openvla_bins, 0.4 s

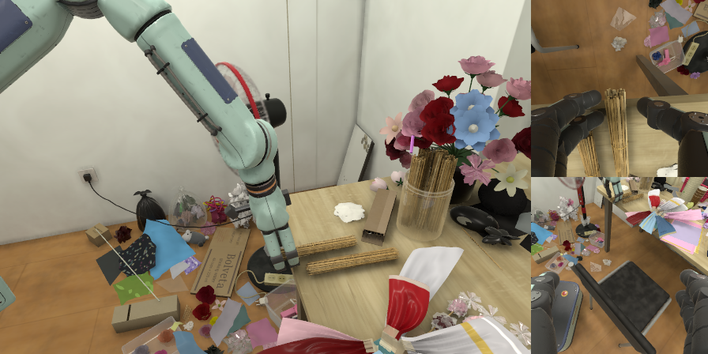R -338 327 128, 49 18 85, 83 19 -52, 152, tips 0 -92 177, 15 90 178, -15 90 178. L 37 160 782, 24 79 57, -18 -54 82, 44, tips 0 34 177, 15 -33 179, -15 -32 178. Camera 1346, -8 -83 -56

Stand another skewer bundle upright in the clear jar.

128 128 128 128 128 128 255 128 128 128 128 128 128 128 128 128 128 128 128 128 128 128 54 128 123 128 128 134 128 128 134 128
